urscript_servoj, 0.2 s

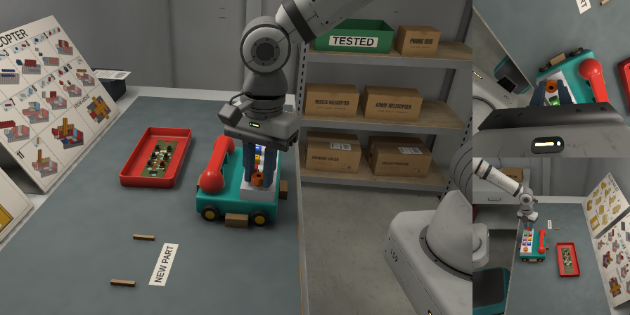R joints 9 5 122 0 53 -64, 446 -61 100, 0 0 -100, 82 -58 -1, 24. Torso joints 391. Camera 547 510 464, -9 -86 -49, -100 10 2
servoj([0.1573, 0.0922, 2.1277, 0.0032, 0.9267, -1.1123])
rq_move(198)
set_torso([0.391])

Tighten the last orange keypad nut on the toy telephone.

servoj([0.1601, 0.0914, 2.1291, 0.0068, 0.9246, -0.5837])
rq_move(217)
